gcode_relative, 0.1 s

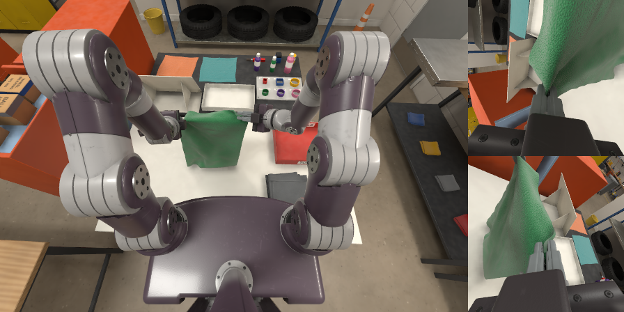R 474 -29 439, 49 74 -46, 73 -6 68, 7. L 459 216 426, 72 5 -70, -70 -1 -72, 5. Base. Head 0 63. Camera 6 0 1015, 45 0 -89, 0 -100 0

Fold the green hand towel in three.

T1 G91 G1 X5.1 Y0.3 Z-3.9 A0.0 B-0.2 C-0.2 S6.7
T2 G91 G1 X4.2 Y0.3 Z-7.0 A0.0 B-0.4 C0.0 S0.0
